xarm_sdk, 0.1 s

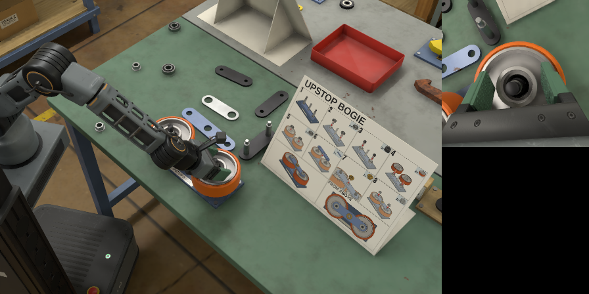R 97 -610 100, 46 -55 -70, -77 -63 -1, 71. Base. Camera -736 -820 1229, 61 15 -78, 23 -97 0
arm.set_servo_cartesian([96.9, -610.3, 99.9, -178.8, -45.6, -51.6])
arm.set_gripper_position(640)
base.move(0.0, 0.0, 0.0)

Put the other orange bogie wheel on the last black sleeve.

arm.set_servo_cartesian([102.9, -605.9, 118.7, -178.8, -45.6, -51.1])
